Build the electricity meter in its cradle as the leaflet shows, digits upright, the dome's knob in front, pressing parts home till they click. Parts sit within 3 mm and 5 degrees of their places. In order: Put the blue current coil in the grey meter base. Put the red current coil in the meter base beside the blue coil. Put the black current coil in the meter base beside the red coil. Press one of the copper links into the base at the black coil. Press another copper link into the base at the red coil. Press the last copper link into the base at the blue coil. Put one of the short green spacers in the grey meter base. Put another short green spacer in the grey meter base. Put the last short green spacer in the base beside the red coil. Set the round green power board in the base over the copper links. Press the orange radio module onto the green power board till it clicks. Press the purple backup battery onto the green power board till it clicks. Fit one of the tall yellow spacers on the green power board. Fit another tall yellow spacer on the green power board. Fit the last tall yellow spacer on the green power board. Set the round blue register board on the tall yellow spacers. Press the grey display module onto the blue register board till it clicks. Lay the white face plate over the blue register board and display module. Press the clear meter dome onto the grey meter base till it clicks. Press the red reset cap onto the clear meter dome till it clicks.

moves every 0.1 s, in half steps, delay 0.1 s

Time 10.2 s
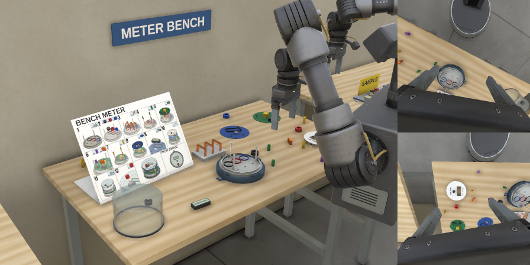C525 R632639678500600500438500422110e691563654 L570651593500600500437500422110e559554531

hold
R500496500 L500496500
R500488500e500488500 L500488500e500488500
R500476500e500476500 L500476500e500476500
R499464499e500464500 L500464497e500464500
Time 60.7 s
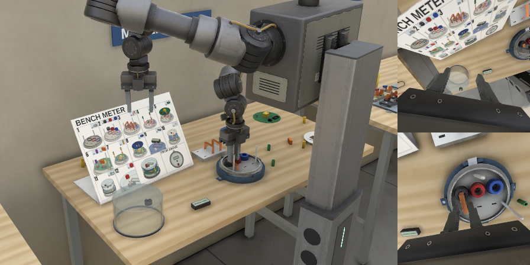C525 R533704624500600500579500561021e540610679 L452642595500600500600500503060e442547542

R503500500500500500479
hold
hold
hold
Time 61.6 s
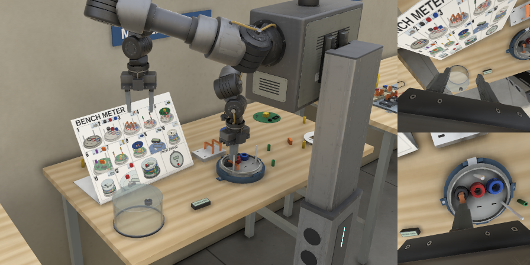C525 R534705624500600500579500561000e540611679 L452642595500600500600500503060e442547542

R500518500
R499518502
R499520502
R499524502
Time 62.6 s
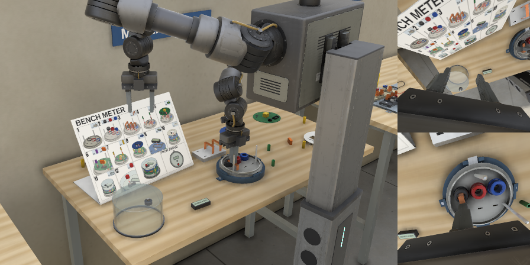C525 R534706624500600500579500562000e540612679 L452642595500600500600500503060e442547542

R477466520e493466515
R462452534e495452529
R451452548500500500528e499448534
R447464563
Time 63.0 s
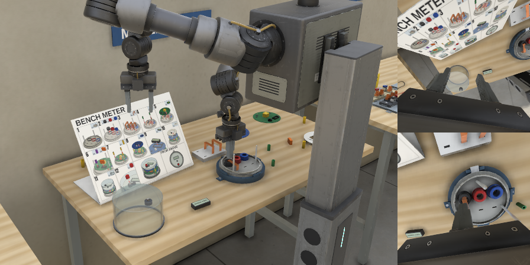C525 R528699629500600500579500561000e539603684 L452642595500600500600500503060e442547542

R447478578
R456496587
R464510593
R473520588
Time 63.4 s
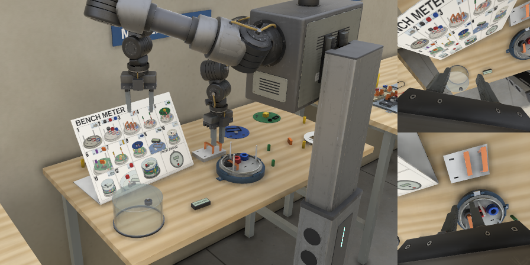C525 R517696646501600500579499561028e544598694 L452642595500600500600500503060e442546542

R478524581
R484520561
R491514538
R495508516
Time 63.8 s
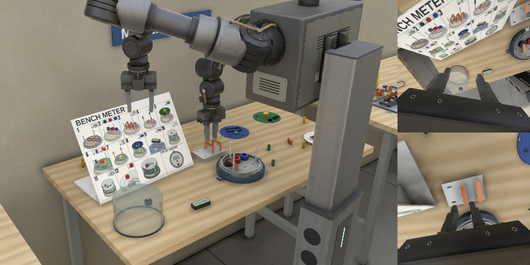C525 R513700661501600500579500561028e548599699 L452642596500600500600500503060e442546542

R498504506
hold
hold
R500508500
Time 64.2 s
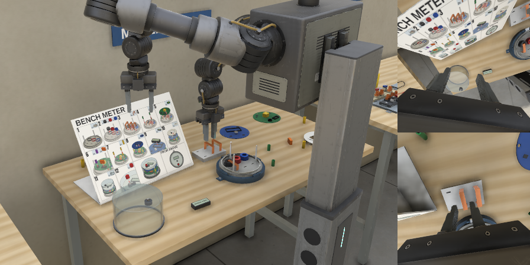C525 R513701662501600500579500561028e548599700 L452642595500600500600500503060e442546542

R500520500500502503500
R503530500
R503534500
R500528500
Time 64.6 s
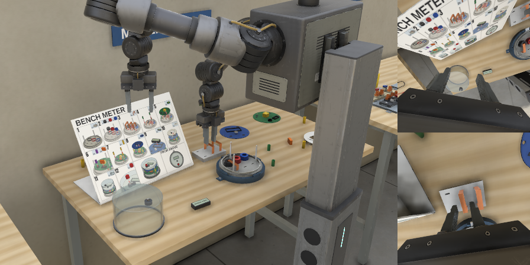C525 R513706662500600500579500561028e549603699 L452642595500600500600500503060e442546542

R500520500
R500510500
hold
hold
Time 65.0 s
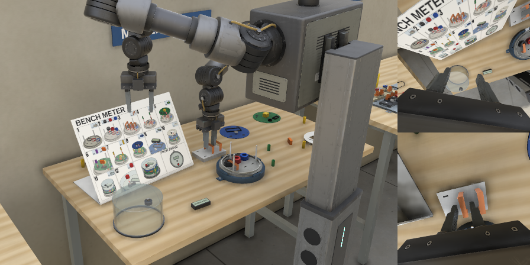C525 R513709662499600500579500561028e549605698 L452642595500600500600500503060e442546542

R500500500500500500472
hold
hold
hold
hold
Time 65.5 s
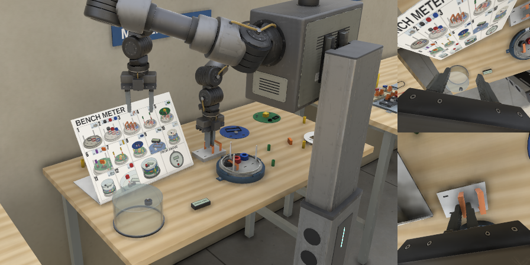C525 R513709662499600500579500561011e549605698 L452642595500600500600500503060e442547542

hold
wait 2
R502490501e496486502
R501478498
R501460496
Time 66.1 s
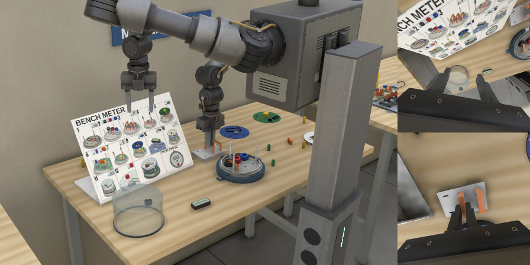C525 R513707662499600500579500561011e548603698 L452642595500600500600500503060e442546542

R503450487
R508446466500502500500
R512450441500504500500
R515456418500506500500
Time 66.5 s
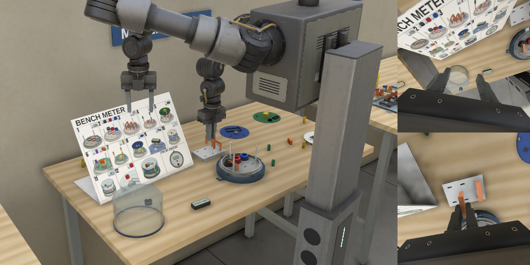C525 R514696655499600500580501560011e546597698 L452642596500600500600500503060e442547542

R520462405500506500500
R527468402500502500500
R538476411500496500500
R558492431498494499500e481506463
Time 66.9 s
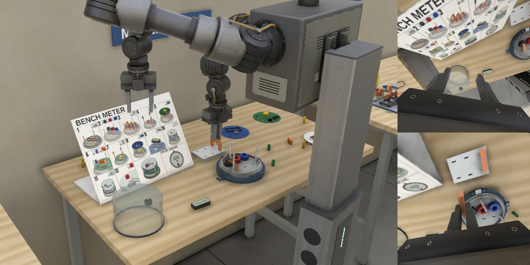C525 R520689636499600500581501559011e539596688 L452643595500600500600500503060e442547542

R577508456500494500500
R587522479500496500500
R585532495
R566538500
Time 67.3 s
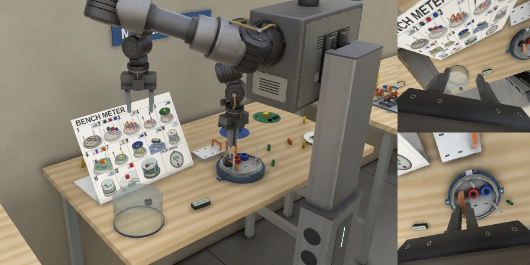C525 R536693630498600500579501561011e540602685 L452642595500600500600500503060e442547542

R540538500
R517532501
R506522499
R500510500
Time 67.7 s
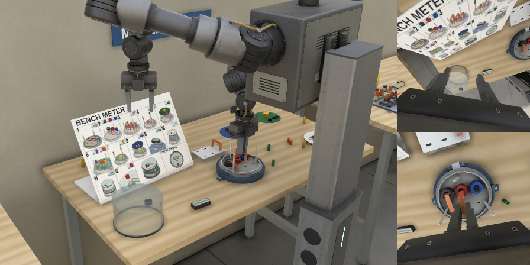C525 R542700630499600500579501561011e542608686 L452642595500600500600500503060e442547542

hold
hold
hold
R500504500498498499500
R500508500
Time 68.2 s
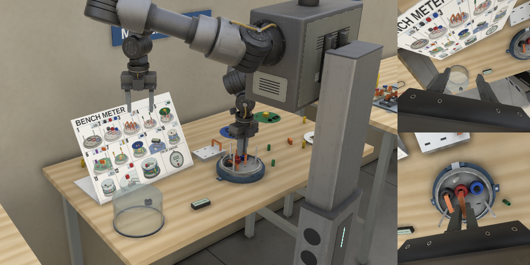C525 R542700630499600500579501561011e542609686 L452642595500600500600500503060e442547542

R502512501
R502514501
R502512501
R500508500
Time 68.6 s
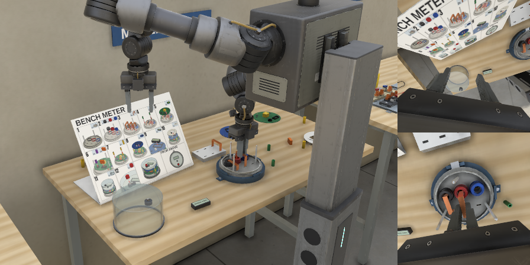C525 R542703630499600499579501561011e543611686 L452642595500600500600500503060e442547542

hold
hold
hold
R501506498
R501514498
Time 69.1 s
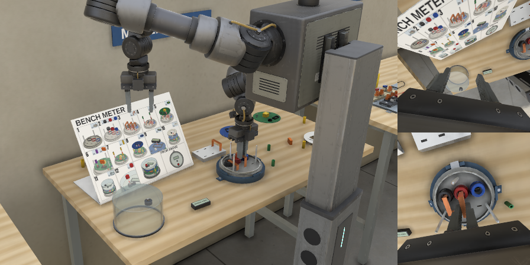C525 R542704630499600500579501562011e544611686 L452642595500600500600500503060e442547542

R500520500
R502522501
R502516501
R500508500
